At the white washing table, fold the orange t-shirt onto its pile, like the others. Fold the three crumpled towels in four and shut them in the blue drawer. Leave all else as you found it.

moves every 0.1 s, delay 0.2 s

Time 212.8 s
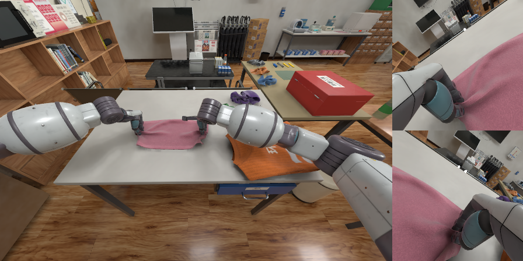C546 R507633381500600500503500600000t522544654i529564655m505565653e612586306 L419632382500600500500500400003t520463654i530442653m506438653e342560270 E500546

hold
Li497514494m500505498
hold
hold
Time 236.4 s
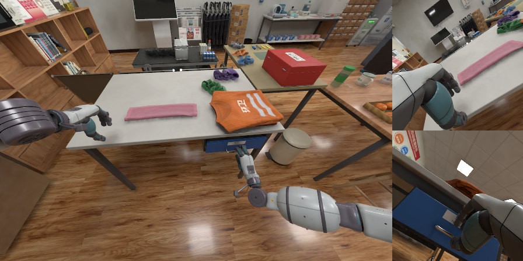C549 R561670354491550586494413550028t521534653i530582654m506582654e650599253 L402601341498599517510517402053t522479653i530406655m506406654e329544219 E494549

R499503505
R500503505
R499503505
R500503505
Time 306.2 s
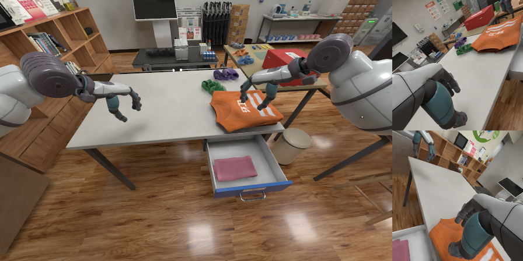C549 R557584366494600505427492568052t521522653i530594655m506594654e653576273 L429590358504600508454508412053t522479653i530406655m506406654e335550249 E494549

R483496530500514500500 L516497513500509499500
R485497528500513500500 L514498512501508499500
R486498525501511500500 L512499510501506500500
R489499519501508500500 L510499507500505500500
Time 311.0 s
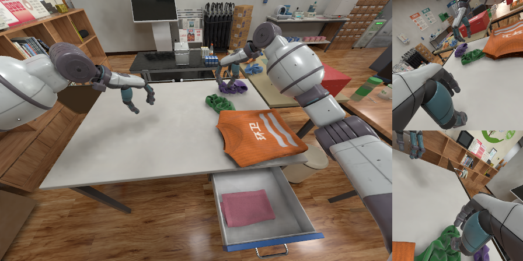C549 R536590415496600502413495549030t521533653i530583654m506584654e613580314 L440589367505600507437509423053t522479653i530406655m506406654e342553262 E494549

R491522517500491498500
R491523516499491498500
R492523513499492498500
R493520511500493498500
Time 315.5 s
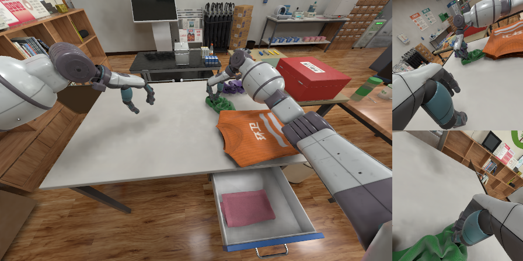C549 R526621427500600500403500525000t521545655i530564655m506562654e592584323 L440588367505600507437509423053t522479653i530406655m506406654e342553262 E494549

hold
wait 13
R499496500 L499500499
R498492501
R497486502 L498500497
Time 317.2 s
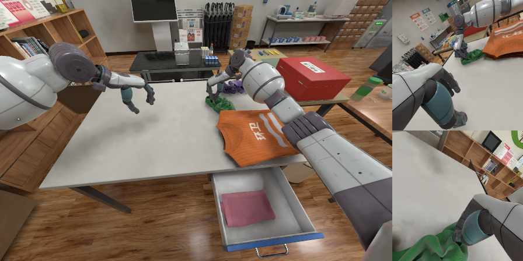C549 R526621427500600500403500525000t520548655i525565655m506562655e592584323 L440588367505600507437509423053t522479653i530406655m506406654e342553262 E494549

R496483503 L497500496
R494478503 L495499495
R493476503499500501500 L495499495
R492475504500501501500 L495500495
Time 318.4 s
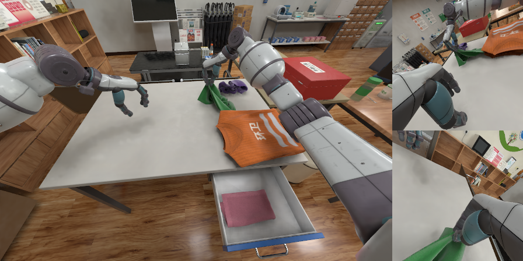C549 R517598431496600501405496532000t520548655i525565655m506562655e587575328 L434588362505600507437509423053t522479653i530406655m506406654e338552255 E494549

R486478502501505502500 L491500495
R486478501501504502500 L491500495
R486478500501504503500 L492501495
R485478499502505503500 L491500496
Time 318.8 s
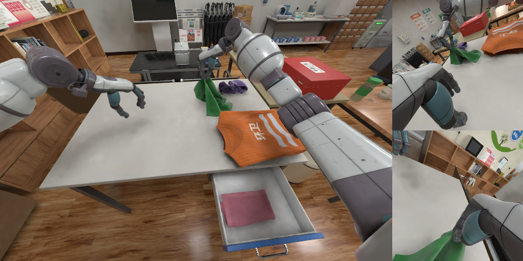C549 R510589433494600502408493538000t520548655i525565655m506562655e585571330 L431588360505600507437509423053t522479653i530406655m506406654e337551251 E494549

R485479497502506503500 L490499496500501500500
R485479495502507502500 L490499495
R486479495502507502500 L491500495500501500500
R485478494502507503500 L491500494
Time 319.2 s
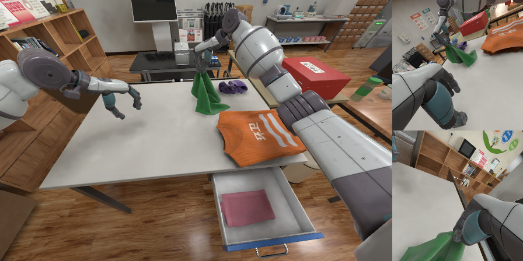C549 R504580433490599505411489544000t520548655i525565655m506562655e584570331 L427589358505600507437509423053t522479653i530406655m506406654e335551248 E494549

R485479494502507503500 L490500495500501500500
R485480492502507503500 L489500495
R485480492502507503500 L489500495500501500500
R485479491502507503500 L489500495499501500500
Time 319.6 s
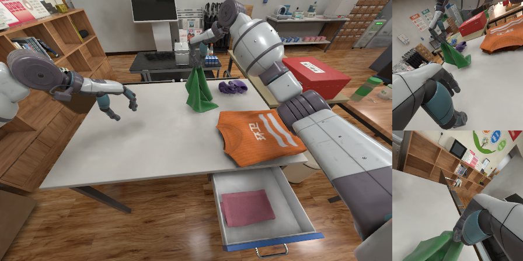C549 R498571431488599509416485552000t520548655i525565655m506562655e584570331 L423588356505600507436509424053t522479653i530406655m506406654e334550244 E494549

R485479491501507503500e501495501 L489500496499501500500
R485480490501507503500 L489500496500501500500
R486480491502507503500 L488500496500501500500
R485480490502507503500 L488500496500501500500
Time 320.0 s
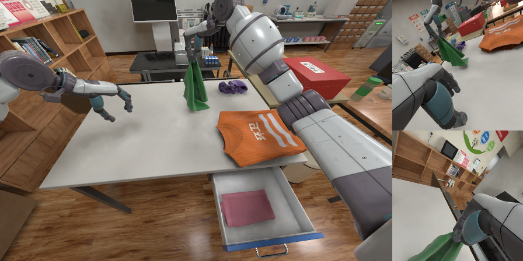C549 R492563427485598512422480560000t520548655i525565655m506562655e584569331 L419589354506600506435508425053t522479653i530406655m506406654e333549240 E494549

R485479490502507502500 L488500497500501500500
R484480490502507502500 L488500498500501500500
R485480490502507502500 L488500498500501500500
R485482489502507502500 L487500499500501500500
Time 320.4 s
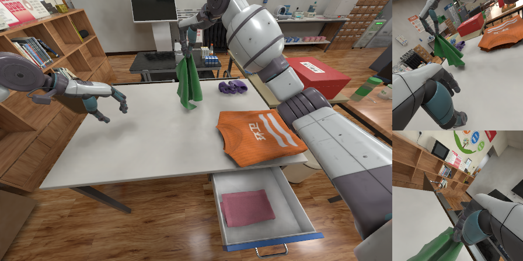C549 R486555423483597516430476567000t520548655i525565655m506562655e583568332 L414588352506600507434509426053t522479653i530406655m506406654e332548236 E494549

R486481489503508502500 L487500499
R485482488503508502500 L487500499500501500500
R485482487503508502500 L488500498
R485482486503508502500 L487500498500501500500
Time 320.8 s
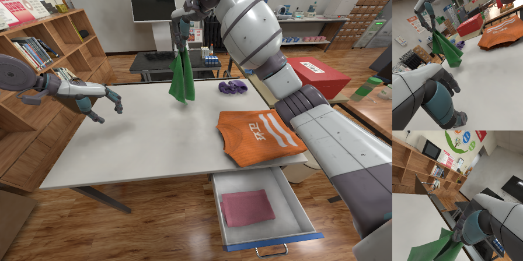C549 R480547419482596521438472573000t520548655i525565655m506562655e581566333 L409589352506600507433509427053t522479653i530406655m506406654e331547233 E494549

R486482486503509502500 L486500499
R486481486502508501500 L486500499500501500500
R485482486502508501500 L486500499
R486484487502507501500 L487500498500501500500
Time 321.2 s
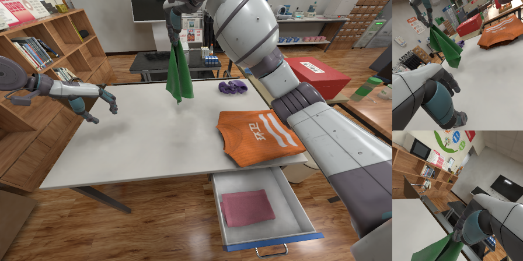C549 R474540414482594527448467579000t520548655i525565655m506562655e578565334 L403588351506600507432509428053t522479653i530406655m506406654e330546230 E494549

R488487488502507501500 L489500499
R492490491502505501500 L492500499
R494492493502503501500 L494500500
R497497496
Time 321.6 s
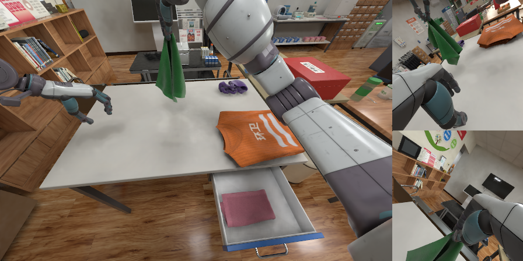C549 R469533409483593532457464583000t520548655i525565655m506562655e573562335 L398589350506600507431509428053t522479653i530406655m506406654e330546227 E494549

R499498499500501500500
R500500500
hold
hold
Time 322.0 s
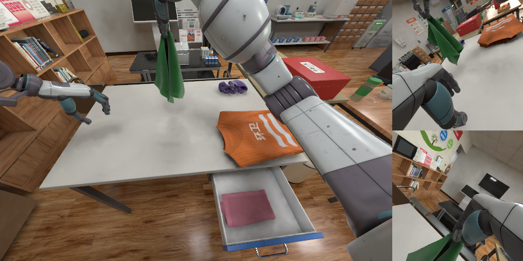C549 R467531407483593534459463583000t520548655i525565655m506562655e571561336 L397589350506600507431509428053t522479653i530406655m506406654e330546227 E494549

L500500500500501500500
hold
L500500500
hold
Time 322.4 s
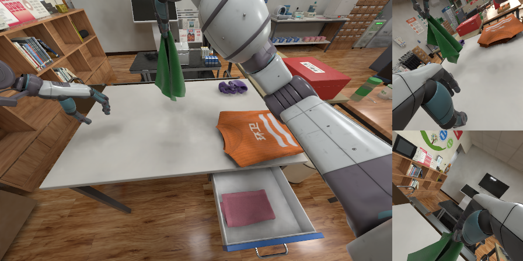C549 R467531407483593533460463583000t520548655i525565655m506562655e571561336 L397589350506600507430509429053t522479653i530406655m506406654e330546227 E494549

hold
hold
hold
hold
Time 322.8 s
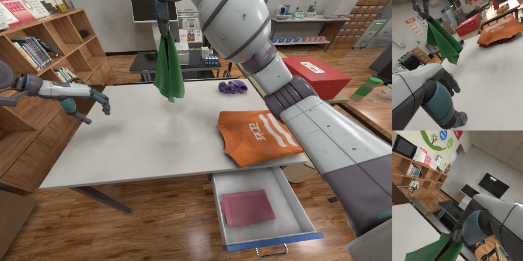C549 R467531407483593533460463583000t520548655i525565655m506562655e571561336 L397589350506600507430509429053t522479653i530406655m506406654e330546227 E494549

hold
hold
hold
hold
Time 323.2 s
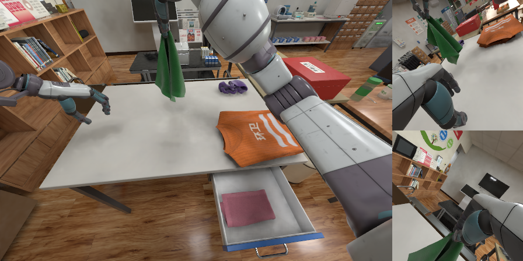C549 R467531407483593533460463583000t520548655i525565655m506562655e571561336 L397589350506600507430509429053t522479653i530406655m506406654e330546227 E494549

hold
hold
hold
hold
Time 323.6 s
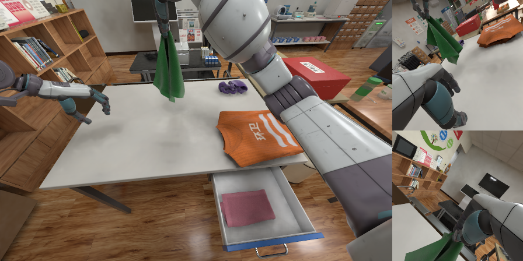C549 R467531407483593533460463583000t520548655i525565655m506562655e571561336 L397589350506600507430509429053t522479653i530406655m506406654e330546227 E494549

hold
hold
hold
hold
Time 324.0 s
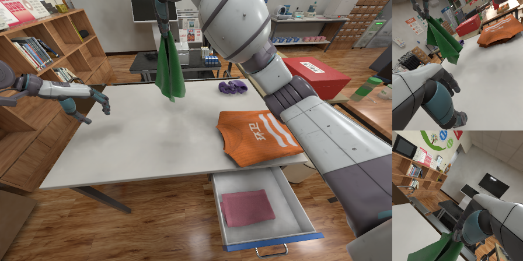C549 R467531407483593533460463583000t520548655i525565655m506562655e571561336 L397589350506600507430509429053t522479653i530406655m506406654e330546227 E494549

hold
hold
hold
hold
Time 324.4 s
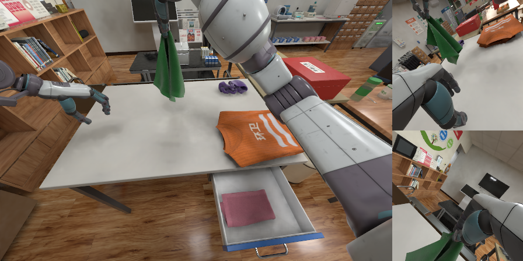C549 R467531407483593533460463583000t520548655i525565655m506562655e571561336 L397589350506600507430509429053t522479653i530406655m506406654e330546227 E494549

hold
hold
hold
hold
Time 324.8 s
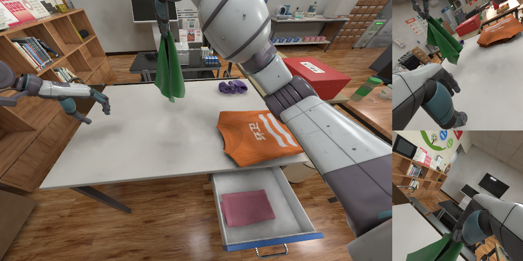C549 R467531407483593533460463583000t520548655i525565655m506562655e571561336 L397589350506600507430509429053t522479653i530406655m506406654e330546227 E494549

hold
hold
hold
hold
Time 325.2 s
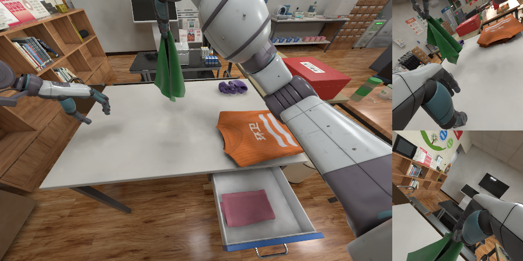C549 R467531407483593533460463583000t520548655i525565655m506562655e571561336 L397589350506600507430509429053t522479653i530406655m506406654e330546227 E494549

hold
hold
hold
hold
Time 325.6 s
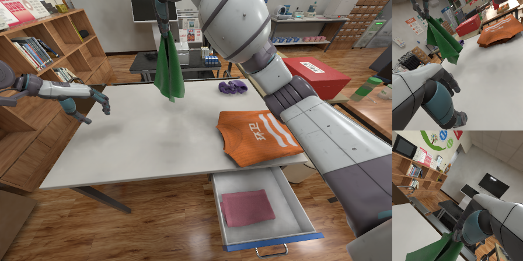C549 R467531407483593533460463583000t520548655i525565655m506562655e571561336 L397589350506600507430509429053t522479653i530406655m506406654e330546227 E494549

hold
hold
hold
hold
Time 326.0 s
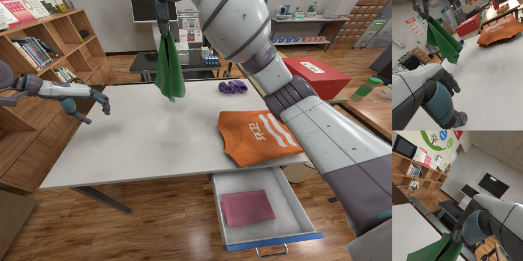C549 R467531407483593533460463583000t520548655i525565655m506562655e571561336 L397589350506600507430509429053t522479653i530406655m506406654e330546227 E494549

hold
R498501505e500497501
R496502511 Le500496501
R493504517499501500500
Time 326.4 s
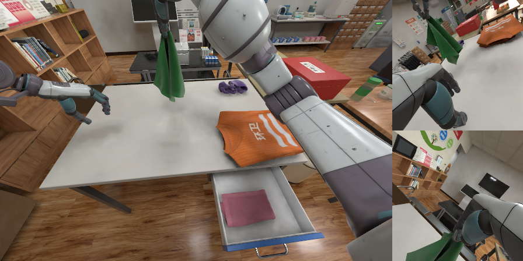C549 R467531407483593533459463583000t520548655i525565655m506562655e571561336 L397589350506600507430509429053t522479653i530406655m506406654e330546227 E494549

R491506520
R489509522499502499500
R488511522
R489513518499502499500
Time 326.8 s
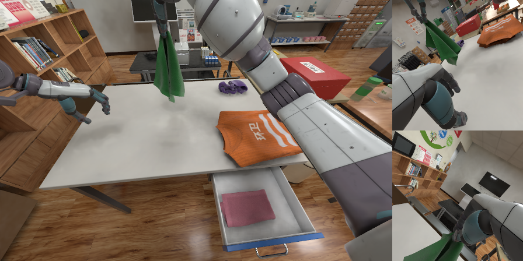C549 R464533414484593532460464584000t520548655i525565655m506562655e568560337 L397588350506600507430509429053t522479653i530406655m506406654e330544227 E494549

R490515513
R491515507500502500500
R493517501499502500500
R493520495499502500500
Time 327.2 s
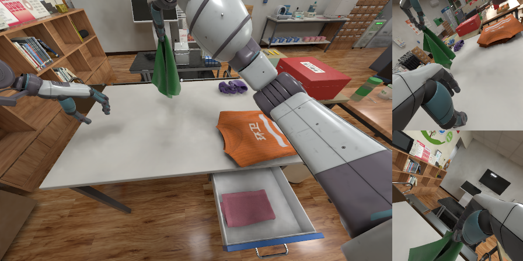C549 R460538421486594531462466586000t520548655i525565655m506562655e563559337 L397588350506600507430509429053t522479653i530406655m506406654e330544227 E494549

R493523491499502499500
R494525489499502499500e502512497
R496523488498502499500
R498523488
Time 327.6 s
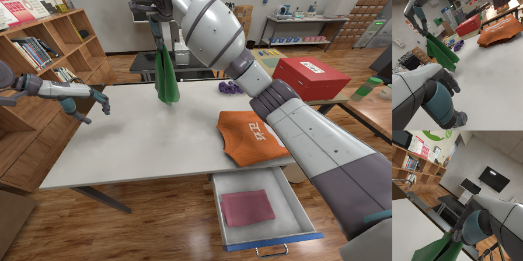C549 R457547419488595530464467587000t520548655i525565655m506562655e561564336 L397588350506600507430509429053t522479653i530406655m506406654e330544227 E494549

R498522487
R499521487
R499520486499501500500
R500520485
